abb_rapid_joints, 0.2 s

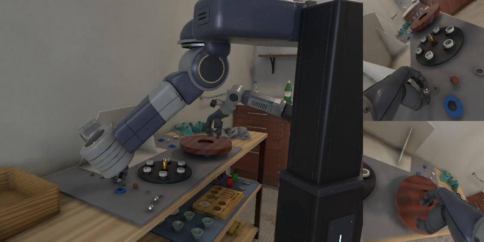R joints 36 50 -73 93 28 -74 35, 557 -107 134, 1 1 -100, 98 17 1, 37, tips 15 21 124, 24 73 125, 6 73 125, -10 40 66, -21 39 59. L joints 84 52 -88 78 84 -62 -60, 456 366 35, 0 0 -100, -71 70 0, 24, tips 15 -27 124, 24 -66 126, 7 -67 125, -10 -40 66, -22 -40 59. Torso joints 650. Base. Camera -508 521 455, 90 -39 -20, -39 -92 1
T_ROB_R: MoveAbsJ [35.7,49.7,-72.7,92.6,27.8,-73.6,35.4], vmax, fine, tool0;
T_ROB_R: g_MoveTo 37.0;
T_ROB_R: Set_thumb [15.2,21.0,124.1];
T_ROB_R: Set_index [23.9,72.9,125.1];
T_ROB_R: Set_middle [5.8,73.1,125.4];
T_ROB_R: Set_ring [-9.8,40.0,66.0];
T_ROB_R: Set_little [-21.5,39.5,59.2];
T_ROB_L: MoveAbsJ [84.2,51.7,-88.3,77.5,83.6,-61.5,-59.7], vmax, fine, tool0;
T_ROB_L: g_MoveTo 24.4;
T_ROB_L: Set_thumb [14.8,-26.8,124.2];
T_ROB_L: Set_index [23.9,-65.9,125.6];
T_ROB_L: Set_middle [6.6,-66.5,125.2];
T_ROB_L: Set_ring [-9.9,-40.0,66.0];
T_ROB_L: Set_little [-21.8,-39.5,59.1];
Set_torso [650.4];
Set_base [0.0,0.0,0.0];

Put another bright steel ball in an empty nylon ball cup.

T_ROB_R: Set_thumb [15.3,20.8,124.1];
T_ROB_R: Set_middle [5.8,73.8,125.3];
T_ROB_R: Set_ring [-9.9,40.0,66.1];
T_ROB_R: Set_little [-21.4,39.7,59.2];
T_ROB_L: MoveAbsJ [84.1,50.8,-88.6,76.6,83.2,-60.9,-60.6], vmax, fine, tool0;
T_ROB_L: g_MoveTo 16.3;
T_ROB_L: Set_thumb [14.8,-30.8,124.2];
T_ROB_L: Set_index [23.9,-59.9,125.7];
T_ROB_L: Set_middle [6.6,-61.5,125.2];
T_ROB_L: Set_ring [-9.9,-40.0,66.1];
T_ROB_L: Set_little [-21.7,-39.5,59.1];
